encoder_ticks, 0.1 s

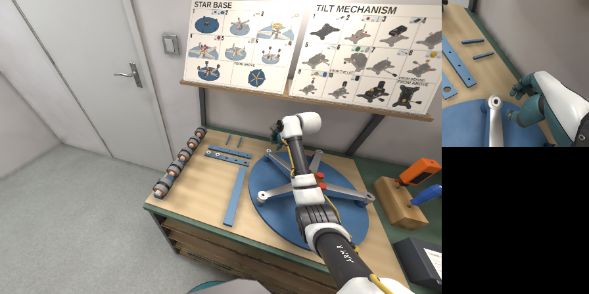R joints 45 26 85 22 -85 3, 621 -414 123, 2 0 -100, 99 -11 2, 27, tips 15 26 124, 24 68 125, 6 68 125, -10 40 66, -21 39 60. Torso joints 246. Base. Head -13 35. Camera 139 -24 608, 72 -18 -67, -22 -98 2
2555,2346,3018,2300,1079,2085,27,15,26,124,24,68,125,6,68,125,-10,40,66,-21,39,60,246,0,0,2048,1903,2449

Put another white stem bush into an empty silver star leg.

2574,2264,3014,2263,1065,2028,27,15,26,124,24,68,125,6,68,125,-10,40,65,-21,39,59,246,0,0,2048,1903,2449
